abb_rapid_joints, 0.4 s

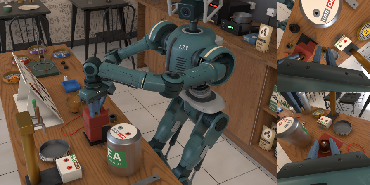R joints 57 32 -61 108 -135 56 25, 541 -3 179, 58 57 -58, 70 -72 -1, 34. L joints 93 17 -79 55 -94 101 150, 596 136 234, 0 -1 -100, 93 38 0, 17. Torso joints 388. Base. Camera 961 1170 934, -42 -77 -49, -88 47 1
T_ROB_R: MoveAbsJ [56.5,31.8,-60.8,108.0,-134.6,56.0,24.7], vmax, fine, tool0;
T_ROB_R: g_MoveTo 34.3;
T_ROB_L: MoveAbsJ [93.3,17.4,-79.3,55.5,-93.9,101.0,150.2], vmax, fine, tool0;
T_ROB_L: g_MoveTo 16.6;
Set_torso [388.1];
Set_base [0.0,0.0,0.0];

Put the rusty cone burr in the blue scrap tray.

T_ROB_R: MoveAbsJ [56.4,31.8,-60.7,108.1,-134.8,55.8,24.7], vmax, fine, tool0;
T_ROB_R: g_MoveTo 0.3;
T_ROB_L: g_MoveTo 0.0;
Set_base [0.0,-0.1,0.0];
